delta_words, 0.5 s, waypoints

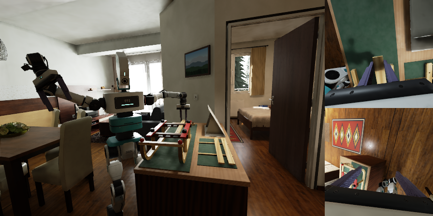R -549 58 784, 41 91 -7, -89 42 19, 128. L 201 346 1481, 0 100 1, 96 0 -26, 35. Base. Camera 504, -1 14 99, 100 5 0

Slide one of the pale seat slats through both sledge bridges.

R right 0 tipaway 0 L left 3 near 10 tipaway 0 close 10 B500500500
